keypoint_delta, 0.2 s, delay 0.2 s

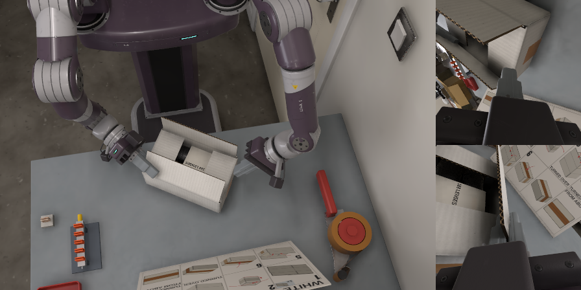R -158 1097 429, 75 30 -59, -31 -63 -71, 7. L 70 1062 418, -62 78 -9, 76 58 -30, 0. Base. Camera 1205, 1 91 42, 100 -1 0

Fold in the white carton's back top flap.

R502504504494493488498495497 L514502519489491491491486472 B500500500
